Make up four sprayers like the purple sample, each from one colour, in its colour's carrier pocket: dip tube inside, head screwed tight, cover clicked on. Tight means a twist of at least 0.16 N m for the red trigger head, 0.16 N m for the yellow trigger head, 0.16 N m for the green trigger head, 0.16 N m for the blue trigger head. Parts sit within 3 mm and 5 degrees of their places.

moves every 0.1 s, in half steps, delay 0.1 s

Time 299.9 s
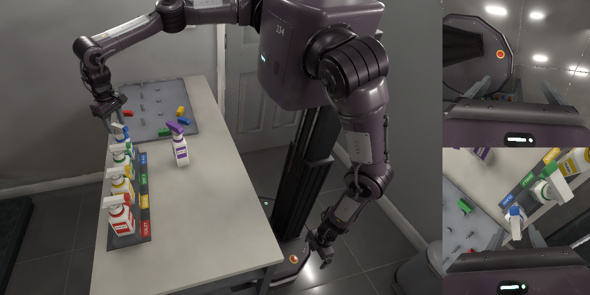C544 R401644433499600500463500407052e461557473 L601766361501600501527500404110e596622351

R503476504500398500500e503458491
R502484502500390500500
R504496501502390500500
R504500501502388500500
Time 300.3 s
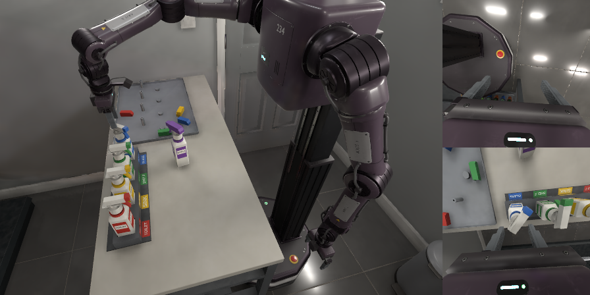C544 R401639433499600499533500406052e461549473 L601766361501600501527500404110e595622352

R502498502500388500500
R502498502500388500500
R502498502500388502500
R502498502500390502500e501496496
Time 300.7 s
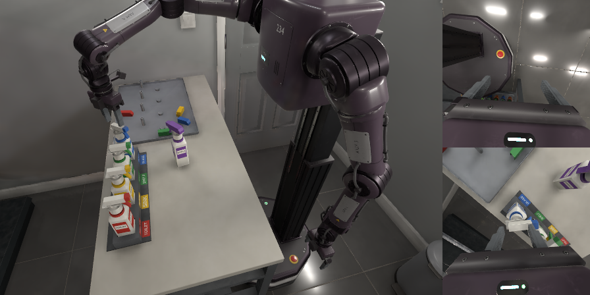C544 R401639433500600500593500464052e462545471 L601766361501600501527500404110e595622352

R502498502500390500500e500506498
R502498502500388500500e499506496
R502498502502388500500e499504496
R502500502502390502500e499506496
